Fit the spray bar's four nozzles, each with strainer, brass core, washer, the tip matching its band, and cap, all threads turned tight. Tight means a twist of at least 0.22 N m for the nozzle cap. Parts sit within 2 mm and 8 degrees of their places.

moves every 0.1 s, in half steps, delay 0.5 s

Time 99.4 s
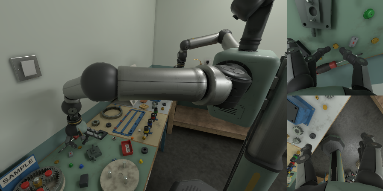C524 R577589522500600500593500537126t500425645i523574647m500574647r477574647e647495514 L419625382493599510420500439023t500521645i523399631m500480647r477400631e474523327

L502502499
L502502499
hold
L502498499m500501500
hold
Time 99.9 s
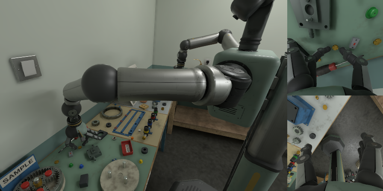C524 R577589522500600500593500537126t500425645i523574647m500574647r477574647e647495514 L419627382493599510420500439023t500521645i523399631m500480647r477400631e474524328

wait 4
L504498498
L503496497
L503496497
L504498498
L504500498
hold
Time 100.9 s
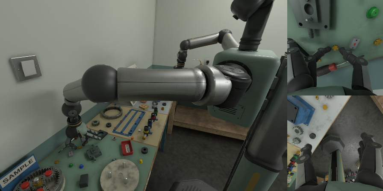C524 R577589522500600500593500537126t500425645i523574647m500574647r477574647e647495514 L419627382493599510420500439022t500521645i523399631m500481647r477400631e474524329

hold
hold
hold
Lt500496500i500498498m500504500r500498498
Lt500495500m500506500
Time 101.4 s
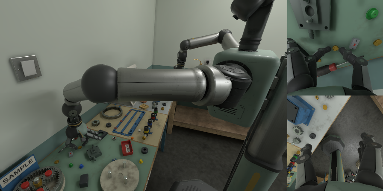C524 R577589522500600500593500537126t500425645i523574647m500574647r477574647e647495514 L419627382493599510420500439022t500521645i523399631m500481647r477400631e474524328

L502500499t500495500
Lt500495500m500506500
Lt500495500m500506500
Lt500495500m500506500
Lt500498499m500505498
Lt500495498i500500499m500509496r500499499
Li500502501r500501501
Lt500494498i500502502m500509497r500502502
